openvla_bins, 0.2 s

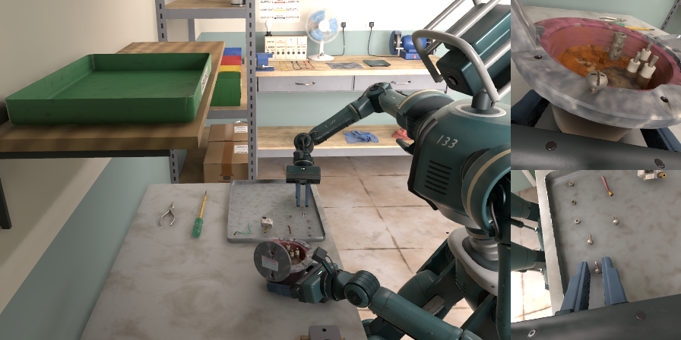R 151 105 1484, -6 92 -38, -100 -3 8, 16. L 74 259 1127, -73 3 68, 64 -32 70, 97. Base. Camera 703, -1 -92 -39

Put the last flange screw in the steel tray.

128 124 126 128 128 128 51 128 128 128 128 128 128 203 128 128 128
